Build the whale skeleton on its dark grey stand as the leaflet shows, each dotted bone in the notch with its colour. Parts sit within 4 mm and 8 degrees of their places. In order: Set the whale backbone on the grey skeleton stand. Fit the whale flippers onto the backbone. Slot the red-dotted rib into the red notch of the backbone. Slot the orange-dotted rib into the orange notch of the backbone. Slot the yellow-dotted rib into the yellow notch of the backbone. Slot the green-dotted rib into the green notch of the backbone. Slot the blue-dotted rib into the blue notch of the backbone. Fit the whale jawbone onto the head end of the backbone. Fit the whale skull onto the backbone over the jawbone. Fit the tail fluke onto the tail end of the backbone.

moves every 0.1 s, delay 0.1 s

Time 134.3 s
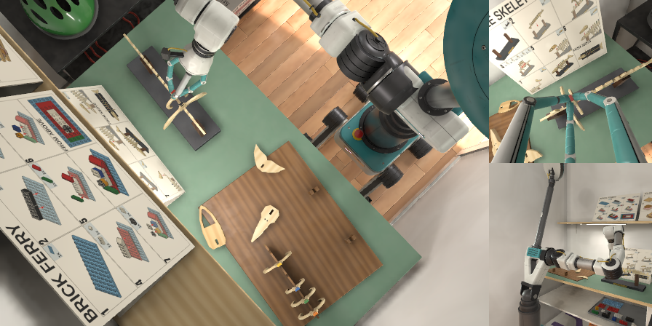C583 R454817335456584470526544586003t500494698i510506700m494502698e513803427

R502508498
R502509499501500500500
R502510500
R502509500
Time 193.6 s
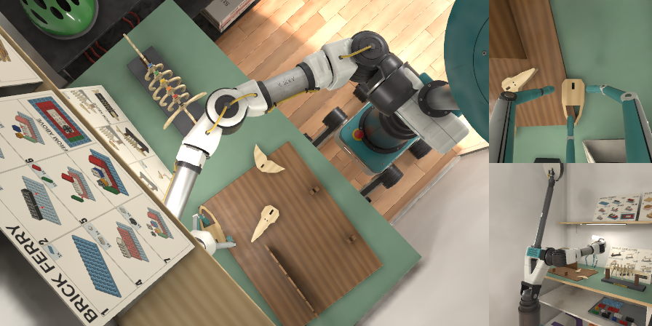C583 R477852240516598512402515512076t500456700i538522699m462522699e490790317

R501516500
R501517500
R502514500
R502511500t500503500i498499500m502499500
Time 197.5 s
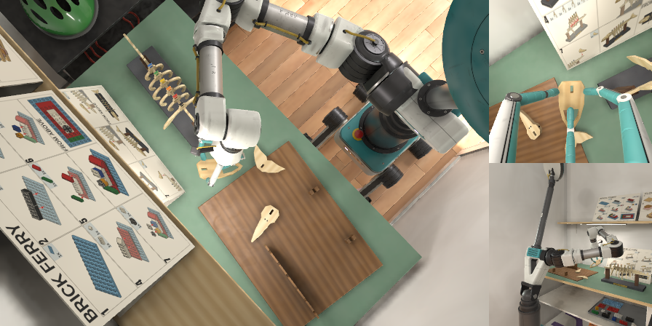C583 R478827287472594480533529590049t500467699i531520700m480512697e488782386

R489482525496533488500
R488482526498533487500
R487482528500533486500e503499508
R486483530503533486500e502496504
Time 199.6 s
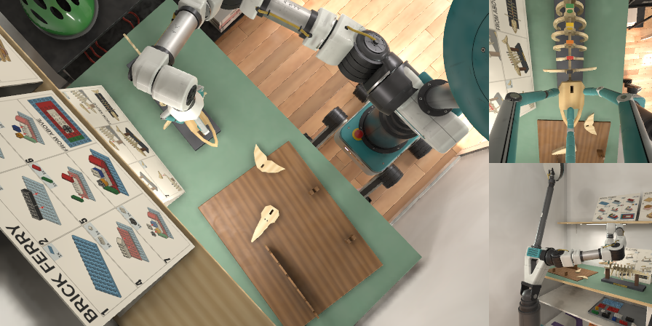C583 R466821319504600498599497515049t500467699i531519700m480512697e492785396

R498493499495499493500
R500496500
R501498500499500499500
hold
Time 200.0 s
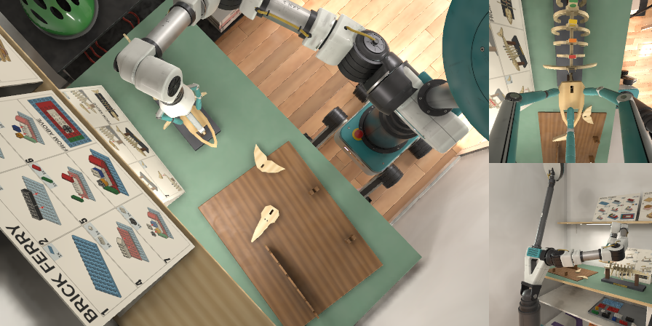C583 R465819318513599491598489516049t500467699i531519700m480512697e492786396

hold
hold
hold
R502500500501500499500
R501501500501500498500
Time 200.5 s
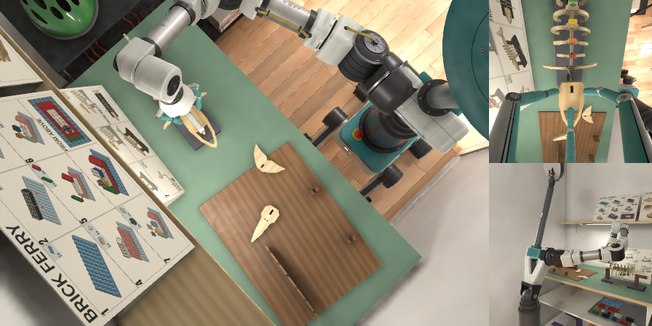C583 R465819318513599491598488516049t500467699i531519700m480512697e492786396

R501502499501500497500
R501503499501500497500
R501503499501500498500
R501504500
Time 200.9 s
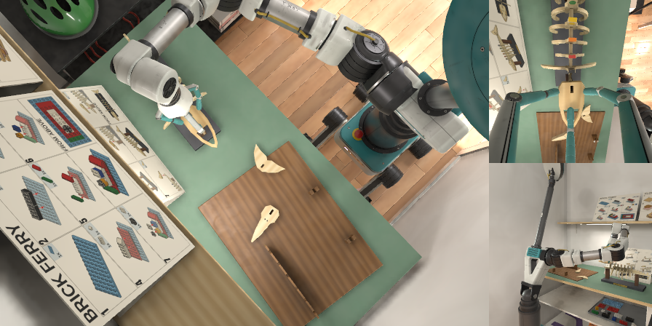C583 R465820318517598492597485516049t500467699i531519700m480512697e492786395

R501504500
R502505500
R502506500
R502506500
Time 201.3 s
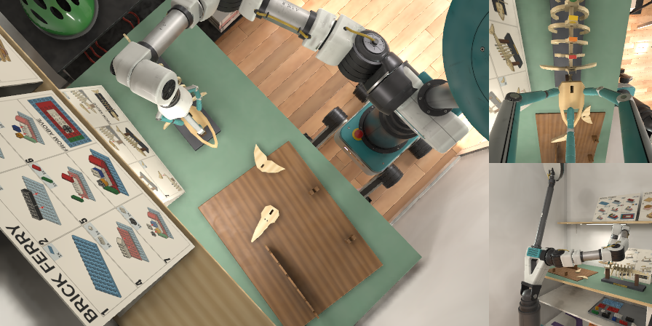C583 R465822318517598493597484516049t500467699i531519700m480512697e491787395

R501507500
R501509500
R502510500
R502511500
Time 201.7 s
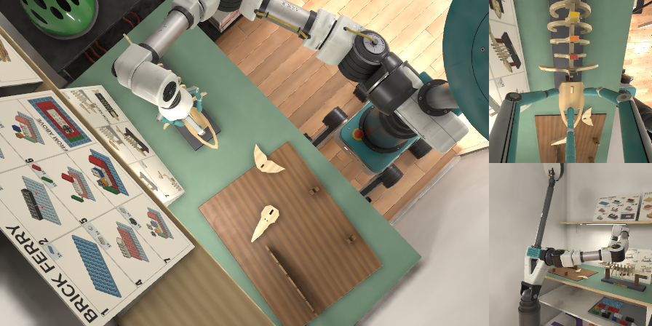C583 R465826318517598493597484516049t500467699i531520700m480512697e492788396

R502510500
R501510500
hold
hold
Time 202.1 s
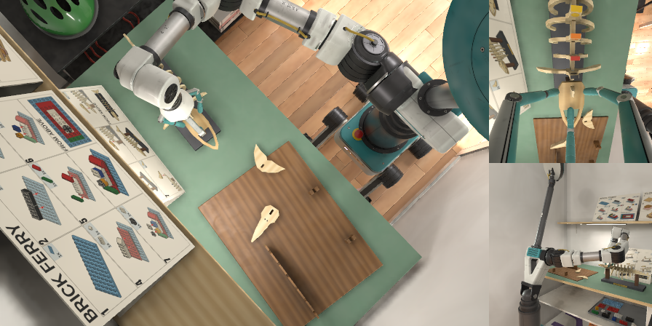C583 R465830318517598493597484516049t500467699i531520700m480512697e492789397

R502500500
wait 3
Rt500505500i492491498
Rt500502500i497497499
Rt500499500i501500500m499500500
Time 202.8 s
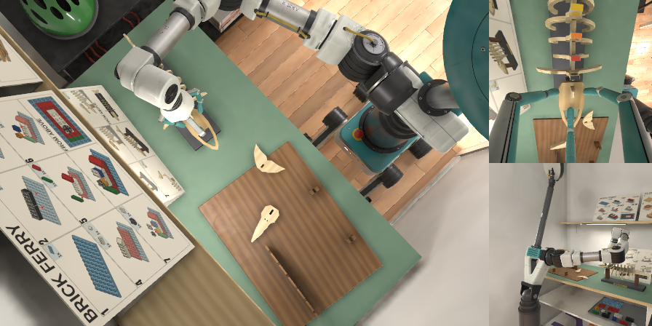C583 R465830318517598493597484516049t500466699i531519700m480512697e492790397

Ri502501500m499501500
Rt500498500i502501500m498501500
Rt500498500i503501500m497502500
Rt500494500i505502500m493504501
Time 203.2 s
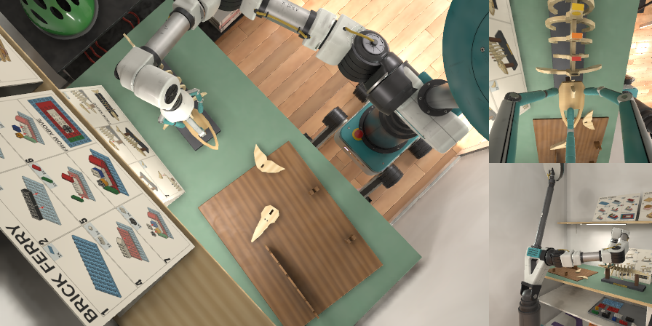C583 R465830318517598493597484516052t500465699i532520700m479512697e492790398

Rt500493500i506502500m487507501
Rt500496500i503501500m489506501
Ri500499500m493504501
R501497500m497502501
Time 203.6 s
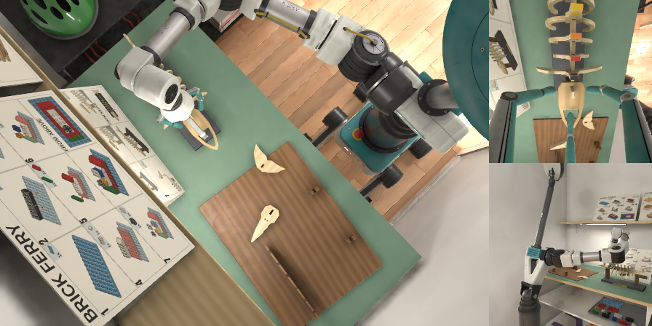C583 R465830318517598493597484516070t500458699i537522700m467519699e492790398

R501489500
R502480500
R503474498
R506473495t500503500i498498500m502499500e498489492
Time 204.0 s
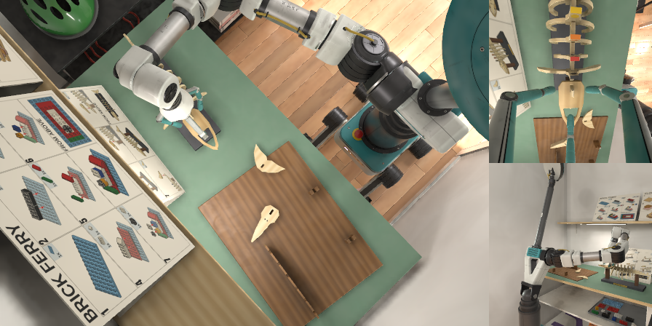C583 R465828318517598493597484516071t500458699i537521700m464521699e492789397

R515478485499500503500t500504499i495497499m505497499
R527484473497499508500t500502500i498499500m502499500
R541490460493499516500
R550495451489499523500
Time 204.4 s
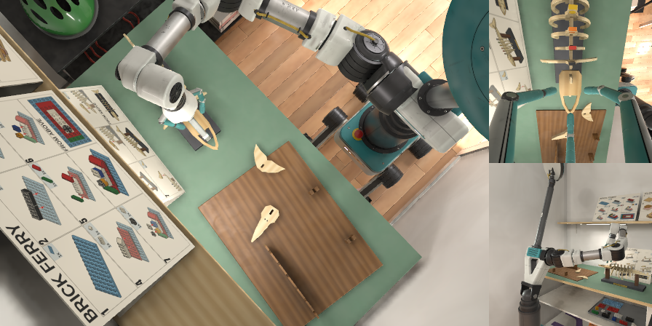C583 R469820314514599491598488516064t500461699i533519699m467519699e491785394

R556500446487498526500e500492497
R559504444488497527500m499500500e497487486
R558508442491496522500e492481468
R557510441496496516500e489478450
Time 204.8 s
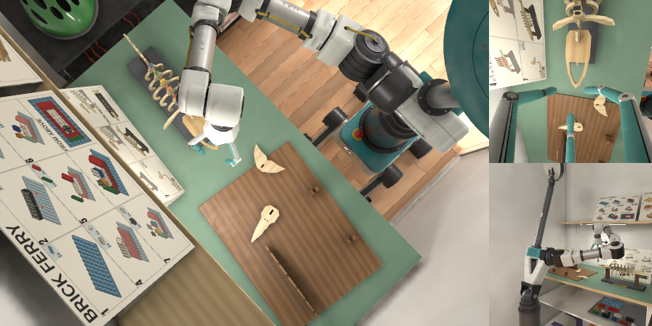C583 R484820295485597479597519518066t500461699i534520700m466519699e491782392

R554514440502495507500e488476432
R551518440507495499500
R547525442512495490500
R542532446515495485500
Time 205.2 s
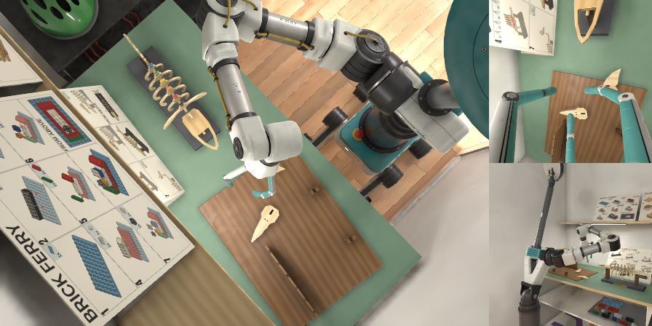C583 R502824274473594478592531523066t500461699i534520700m466519699e487773369

R533538456515496483500
R525542467512497484500
R516540480509498487500
R509536489505498491500
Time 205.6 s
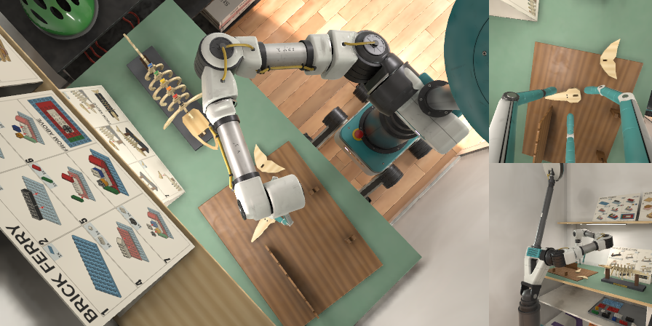C583 R515838259492600495595509531066t500461699i534520700m466519699e486776343

R505529495e498516492
R503522498501499498500
R503513499
hold
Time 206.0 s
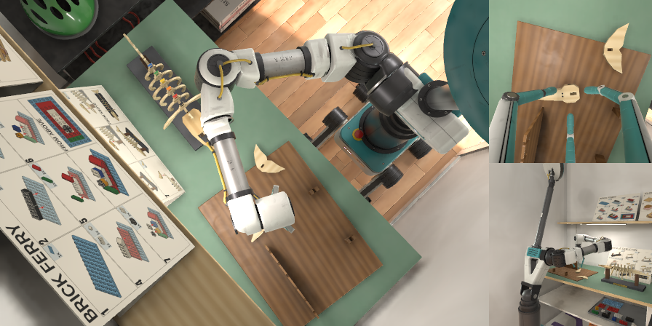C583 R518849256500600500594500533066t500461699i534520700m466519699e485782338

hold
R501499500
hold
hold
hold
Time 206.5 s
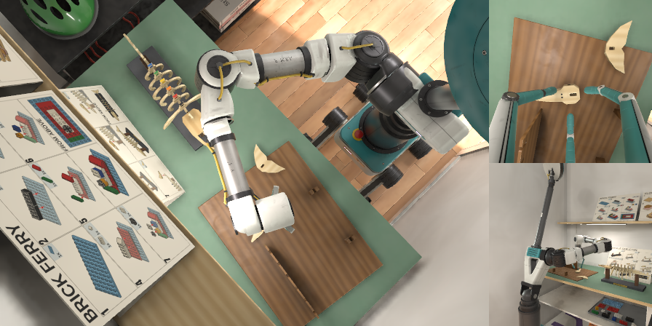C583 R518851256501600500594499533066t500461699i534520700m466519699e485782338

R501499500
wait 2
R500506500
R500512500500500501500
R500517500
R501517500
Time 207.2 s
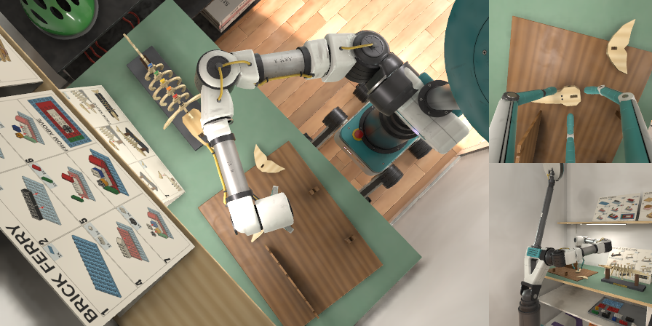C583 R517854256500600500594500533066t500461699i534520700m466519699e485783338

R502514500
R502511500t500503500i497498500m502499500
R501507499t500508500i492496500m507496500
R501504500t500512500i489494500m510494500
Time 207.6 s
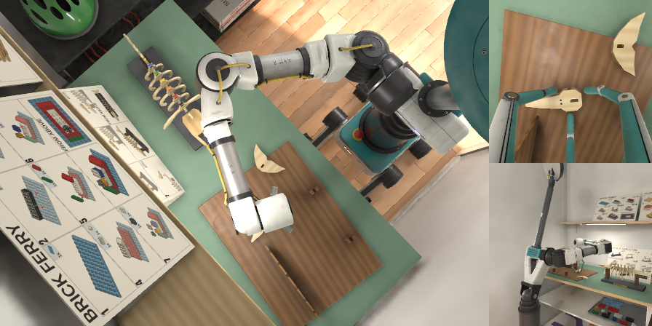C583 R518859256500600500594500533063t500463699i532519700m467519699e484786338

Rt500511500i490494500m511494500
Rt500502499i496497498m504498499
R501500500t500506498i492494497m509495497
Ri491494497m510494497
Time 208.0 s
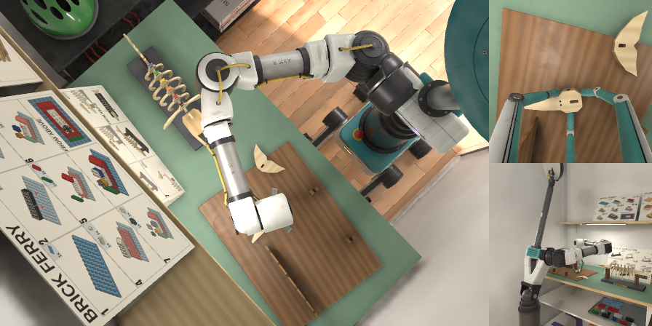C583 R518859256500600500594500533049t500469699i526515700m473516700e484787338

Rm509495498
Rt500507498m508494498
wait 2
R502490500
R501479500
R501465501499497502500
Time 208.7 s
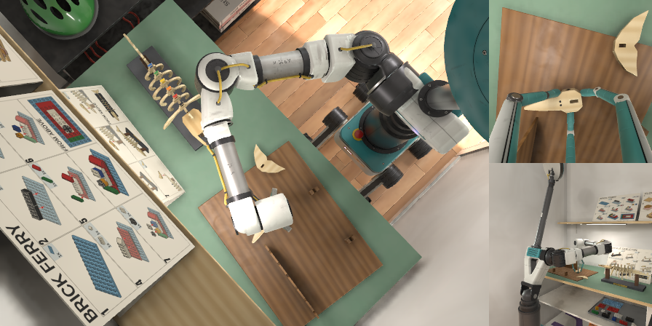C583 R517859256500600500594500533048t500470699i525515699m474515699e484787338

R500456504497494504500
R496445511494488510500e503471521
R491438519490484515500
R483437530489479520500
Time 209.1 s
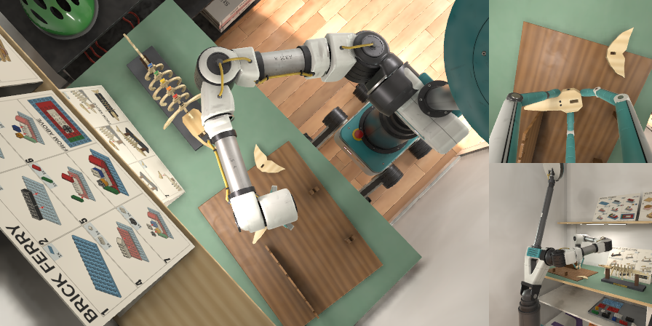C583 R516846257496600497592505539048t500470699i525515699m474515699e485780340

R476445538490476521500
R469455545494474521500m507493498
R464463550498472520500
R460470553503470516500e507513575
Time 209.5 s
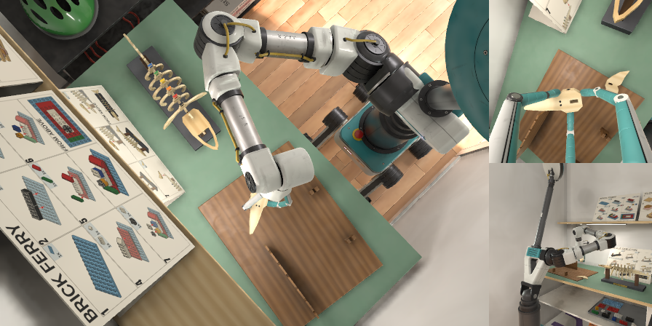C583 R507826268475595481574532560048t500470699i525515699m473515699e486772360

R457475554508469512500e510516571
R454480554512469505500
R453484554516469500500
R452487553518471494500
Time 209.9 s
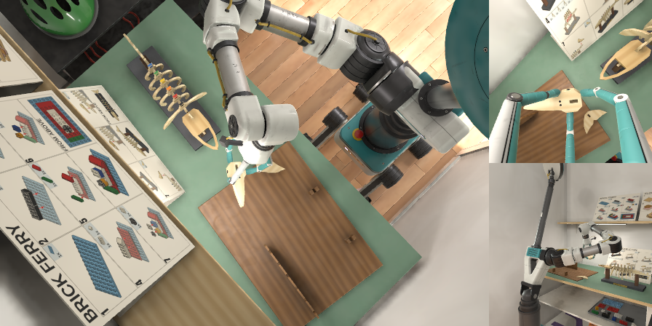C583 R492817286469592476542536583048t500470699i525515699m473515699e489776384

R452490553519473489500
R453494550518476486500e502509512
R456499547516480486500e500506506
R463506541513484489500e501505506
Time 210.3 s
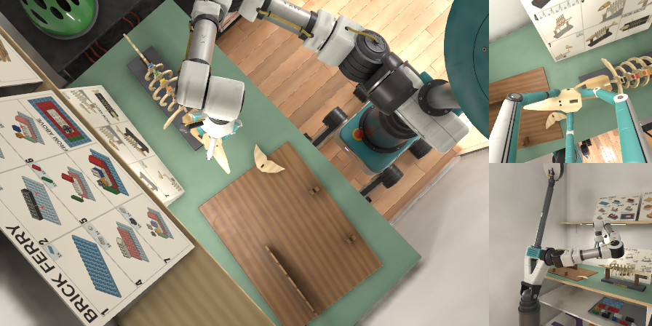C583 R476814306486598488514514598048t500469699i525515699m473515699e491782393

R470511534510487492500e501506506
R480515524506491495500e502507507
R488516515
R495512507t500507499i493494498
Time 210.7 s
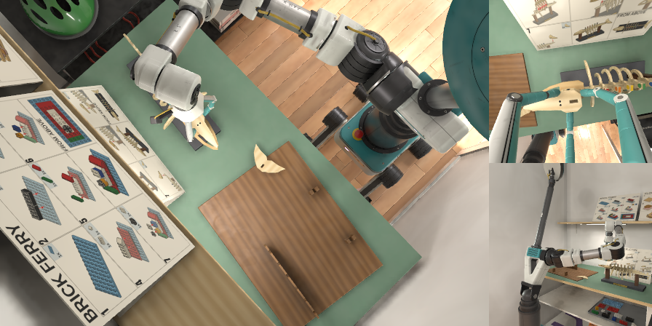C583 R465817319500600499498501600048t500469699i525515699m473515699e492784395

hold
R501501500
hold
hold
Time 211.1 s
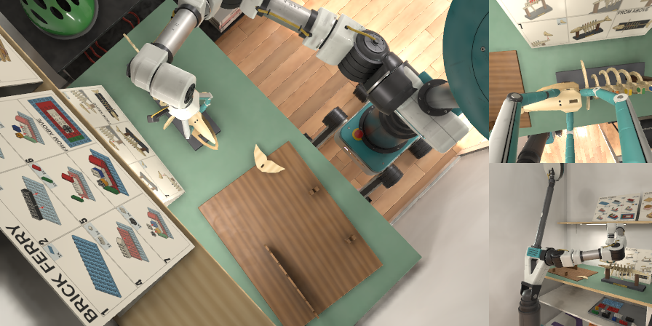C583 R464821321500600500496500600048t500469699i525514699m473514699e492785397

R501499500500501500500
R501500500500502500500
R501501500500503499500
R501501500500503499500
R501502500
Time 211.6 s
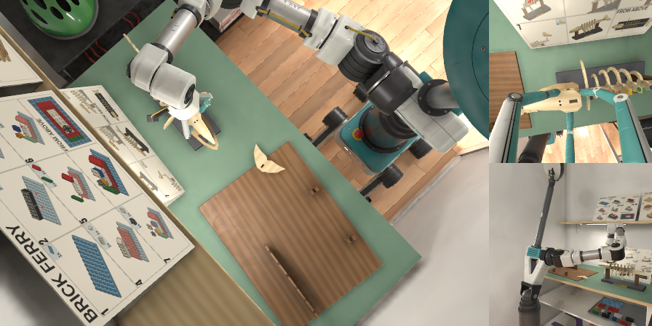C583 R463821321500600500498500600048t500469699i525514699m473514699e492785397

R502503500
R502504500
R502505500
R501506500
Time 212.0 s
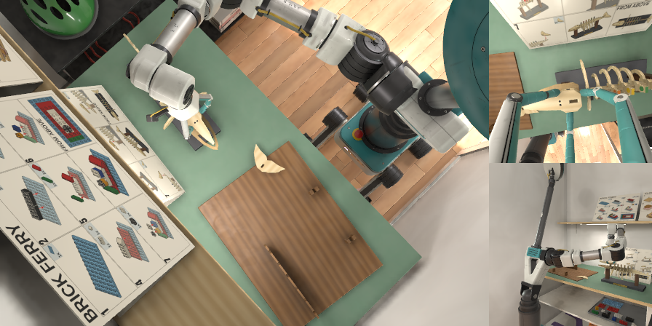C583 R463823321501600500500500600048t500469699i525514699m473514699e492786397

R501506500
R502507500
R502508500
R502510500
